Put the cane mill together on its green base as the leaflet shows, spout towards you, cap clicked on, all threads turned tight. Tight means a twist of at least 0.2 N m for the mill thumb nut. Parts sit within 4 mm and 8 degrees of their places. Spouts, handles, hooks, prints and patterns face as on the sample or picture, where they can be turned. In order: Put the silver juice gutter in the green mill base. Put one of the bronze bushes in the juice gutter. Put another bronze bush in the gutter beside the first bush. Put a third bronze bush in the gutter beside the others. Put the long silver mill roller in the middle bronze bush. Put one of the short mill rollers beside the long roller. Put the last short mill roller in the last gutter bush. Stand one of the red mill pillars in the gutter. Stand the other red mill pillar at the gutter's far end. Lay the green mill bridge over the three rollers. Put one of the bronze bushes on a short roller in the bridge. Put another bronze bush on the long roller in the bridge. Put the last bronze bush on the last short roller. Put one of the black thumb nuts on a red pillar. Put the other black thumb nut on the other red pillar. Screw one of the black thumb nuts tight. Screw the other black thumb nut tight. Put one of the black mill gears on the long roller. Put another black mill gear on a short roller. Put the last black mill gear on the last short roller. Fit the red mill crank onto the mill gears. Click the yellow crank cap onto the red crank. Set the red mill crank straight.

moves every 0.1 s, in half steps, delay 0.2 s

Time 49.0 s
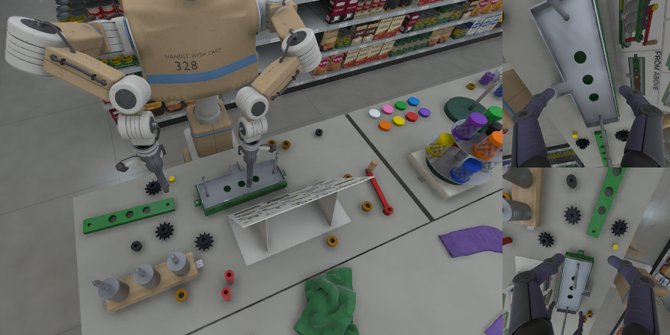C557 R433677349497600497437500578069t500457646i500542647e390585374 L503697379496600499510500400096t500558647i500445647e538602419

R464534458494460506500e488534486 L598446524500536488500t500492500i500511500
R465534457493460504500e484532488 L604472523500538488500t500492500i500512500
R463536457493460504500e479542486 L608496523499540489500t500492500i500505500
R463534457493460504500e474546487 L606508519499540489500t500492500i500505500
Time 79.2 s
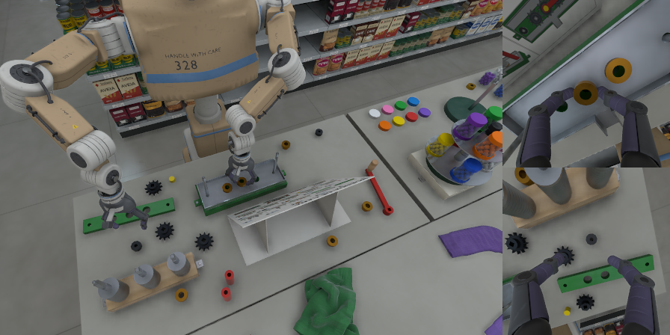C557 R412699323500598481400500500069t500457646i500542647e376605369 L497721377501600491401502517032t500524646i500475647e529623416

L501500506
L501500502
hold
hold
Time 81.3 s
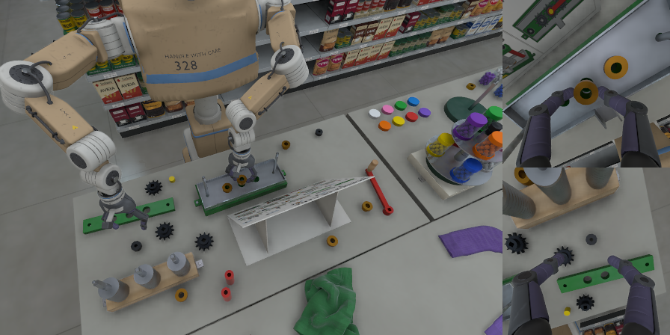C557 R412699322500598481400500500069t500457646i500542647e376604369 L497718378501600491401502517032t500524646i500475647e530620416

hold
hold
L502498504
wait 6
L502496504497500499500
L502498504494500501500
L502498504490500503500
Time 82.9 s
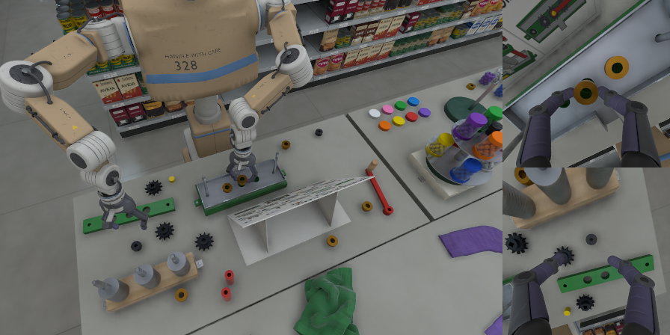C557 R412699322500598481400500500069t500457646i500542647e376604369 L497718378500599483401503517032t500524646i500475647e534620417

L500498504492500502500
L502498504492500502500
L502498504490500503500
L502500504490500503500
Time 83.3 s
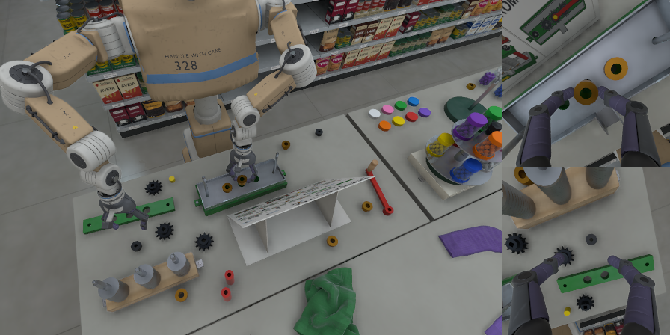C557 R412699322500598481400500501069t500457646i500542647e376604369 L497718378499598478401502517032t500524646i500475647e537620417

L500498504489500501500
L500498504491500500500
L502498504492500502500
L502502504494500501500
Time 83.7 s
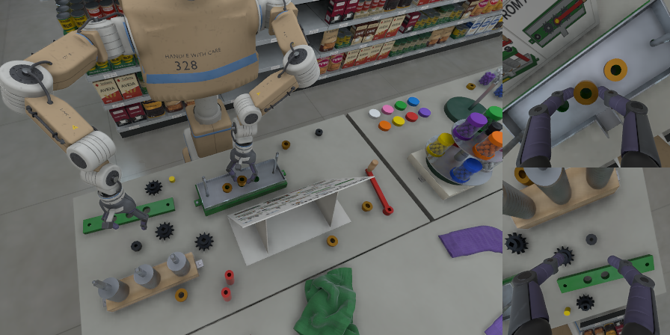C557 R412699322500598481400500500069t500457646i500542647e376604369 L497719378497596471401502517032t500524646i500475647e539620418

L502506504
L502506508
L503502510
L501500506506500499500
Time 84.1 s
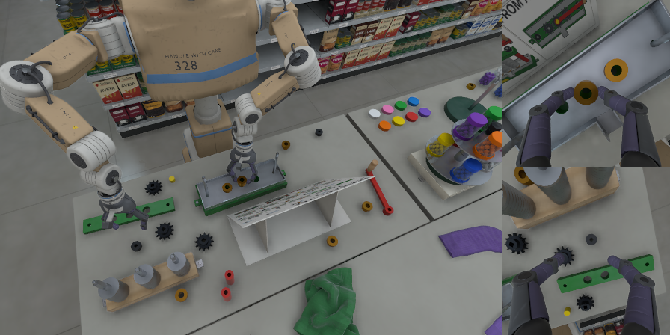C557 R412699322500598481400500500069t500457646i500542647e376604369 L497720378497595469401502517032t500524646i500475647e540622418

L502500499512500498500
L500500496517500498500
L501498497519500497500
L501498502514500497500
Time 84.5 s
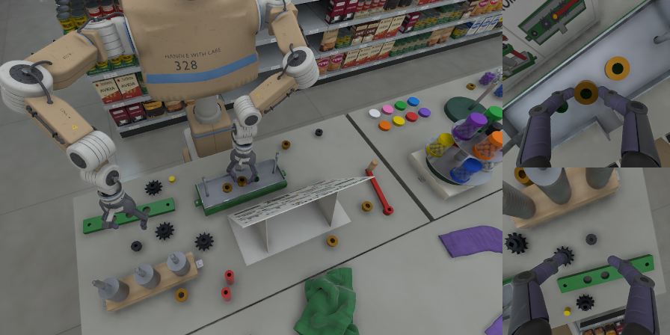C557 R412699322500598481400500501069t500457646i500542647e376604369 L497721378498597476401502517032t500525646i500476647e538622417

L500498504508500498500
L500500504
L498498501
L499498498
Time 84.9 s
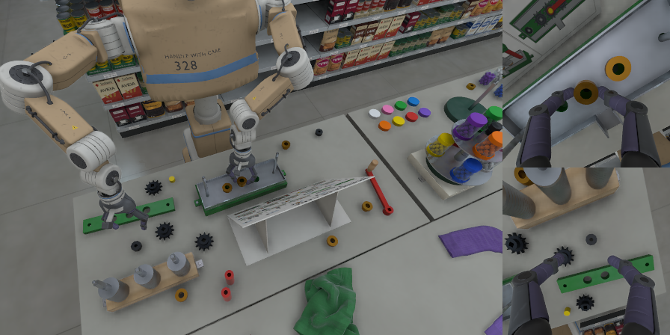C557 R412699322500598481400500501069t500457646i500542647e376604369 L497721378499599483401502517032t500524646i500476647e534622417

L503498496
L504498500
L506498506
L505498509
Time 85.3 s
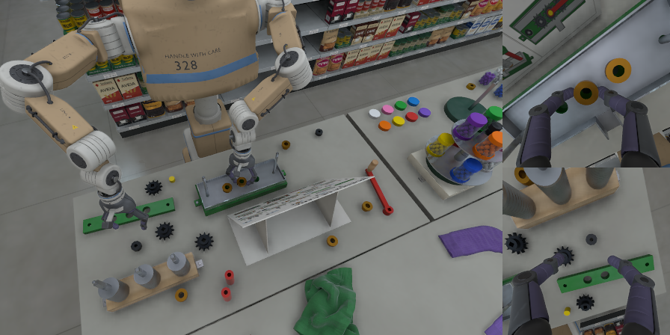C557 R412699322500598481400500500069t500457646i500542647e376604369 L497721377499599483401502517032t500525646i500476647e534622417

L502498508
hold
L501500502
hold
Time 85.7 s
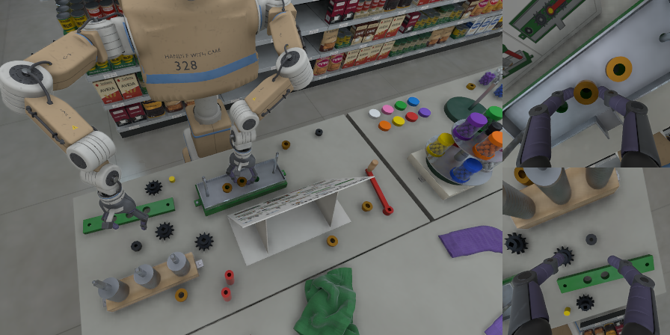C557 R412699322500598481400500500069t500457646i500542647e376604369 L497721378499598483401502517032t500525646i500476647e534622417

L501498502
hold
hold
hold
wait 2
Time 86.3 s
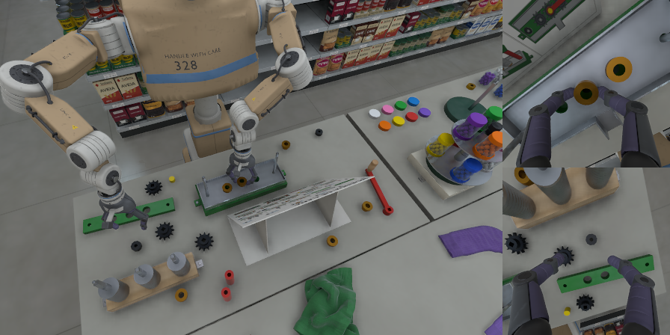C557 R412699322500598481400500500069t500457646i500542647e376604369 L497722378500598483401502517032t500525646i500476647e534622417

L502502504
L502504504
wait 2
L502502504t500492497i500512496
Lt500497499i500504499
Lt500501500i500499500
Lt500503500i500497500
Lt500505500i500495500
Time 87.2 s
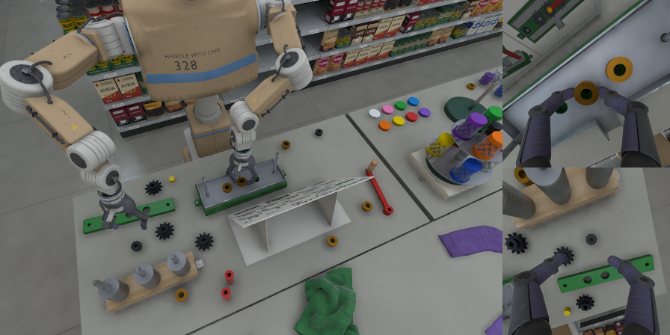C557 R412699322500598481400500500069t500457646i500542647e376605369 L497722378499598483401502517035t500526646i500475646e534623417

Lt500507500i500493500
Lt500507500i500495500
Lt500506501
L499498503t500505501
L499486503501500502500
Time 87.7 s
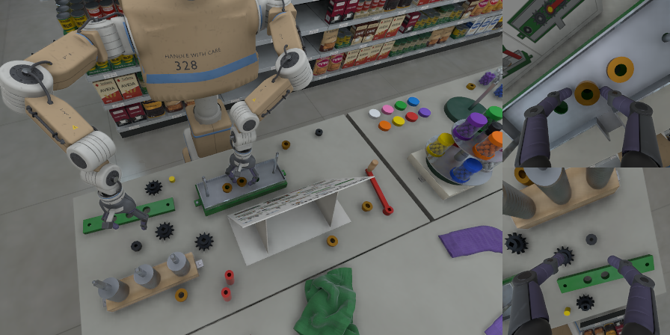C557 R412699322500598481400500500069t500457646i500542647e376604369 L497722377499598483401502517046t500531645i500469646e534623417

L500476504
L502470504499500503500t500499500
L502476504499500503500t500497500
L502484504
